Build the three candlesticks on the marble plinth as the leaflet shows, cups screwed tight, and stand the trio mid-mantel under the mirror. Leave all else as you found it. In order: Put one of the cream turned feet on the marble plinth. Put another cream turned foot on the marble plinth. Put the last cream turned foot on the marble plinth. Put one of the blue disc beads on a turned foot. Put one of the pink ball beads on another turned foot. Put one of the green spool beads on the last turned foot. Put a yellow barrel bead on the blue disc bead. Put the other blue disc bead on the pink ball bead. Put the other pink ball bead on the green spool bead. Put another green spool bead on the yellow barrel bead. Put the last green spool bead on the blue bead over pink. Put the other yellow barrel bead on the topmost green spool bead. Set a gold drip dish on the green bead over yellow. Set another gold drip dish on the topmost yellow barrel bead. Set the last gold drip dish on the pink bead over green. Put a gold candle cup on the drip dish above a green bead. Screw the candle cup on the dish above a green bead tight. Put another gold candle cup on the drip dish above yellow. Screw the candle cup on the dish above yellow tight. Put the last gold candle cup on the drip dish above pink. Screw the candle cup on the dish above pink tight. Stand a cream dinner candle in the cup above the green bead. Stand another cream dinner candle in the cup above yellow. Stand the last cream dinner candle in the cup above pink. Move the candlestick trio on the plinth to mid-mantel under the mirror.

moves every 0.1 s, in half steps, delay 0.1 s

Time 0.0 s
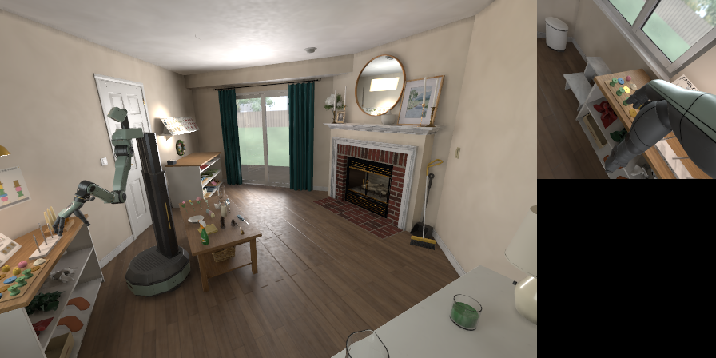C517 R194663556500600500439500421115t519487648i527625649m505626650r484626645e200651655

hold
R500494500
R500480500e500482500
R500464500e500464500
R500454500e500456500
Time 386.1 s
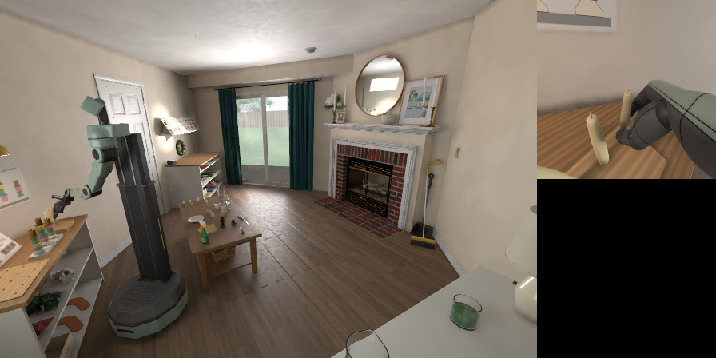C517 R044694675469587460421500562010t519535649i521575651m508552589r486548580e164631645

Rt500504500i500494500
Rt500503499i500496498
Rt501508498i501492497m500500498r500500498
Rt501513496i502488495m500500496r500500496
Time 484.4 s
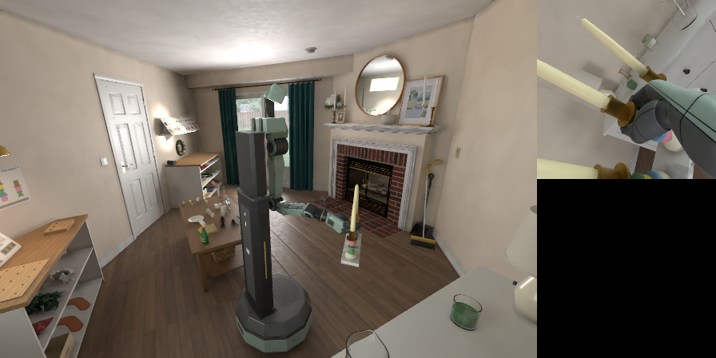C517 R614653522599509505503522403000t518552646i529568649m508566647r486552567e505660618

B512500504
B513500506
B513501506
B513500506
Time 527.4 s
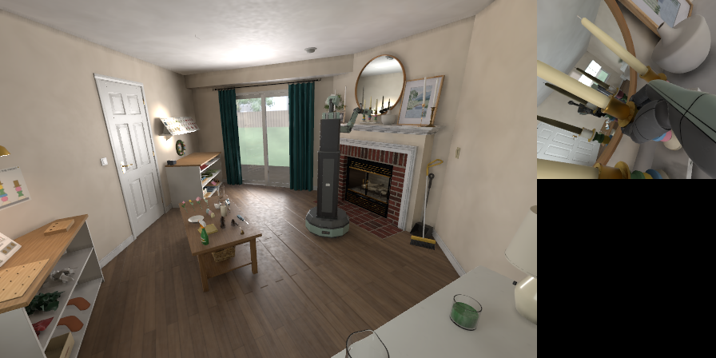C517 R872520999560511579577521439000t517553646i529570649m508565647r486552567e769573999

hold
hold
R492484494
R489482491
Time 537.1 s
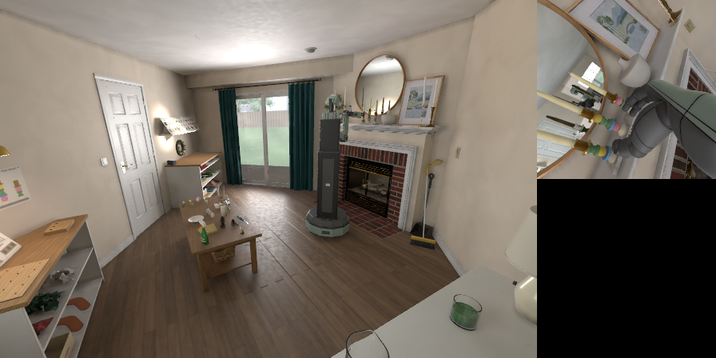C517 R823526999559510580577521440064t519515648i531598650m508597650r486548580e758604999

R500500500
hold
hold
hold
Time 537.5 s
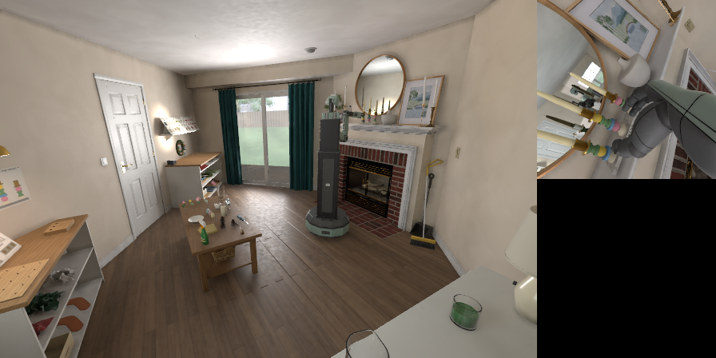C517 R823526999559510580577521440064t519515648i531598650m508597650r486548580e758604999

hold
hold
hold
hold
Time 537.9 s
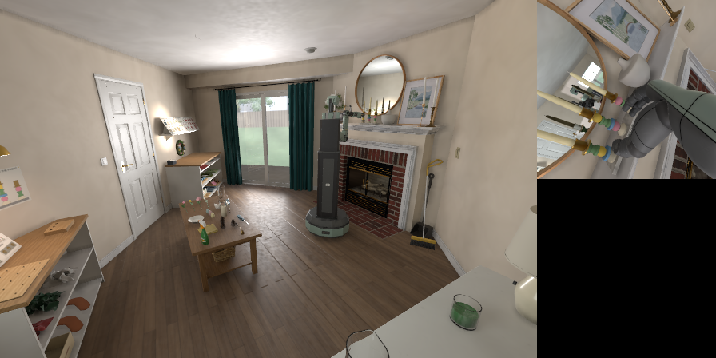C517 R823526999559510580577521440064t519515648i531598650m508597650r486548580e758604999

done
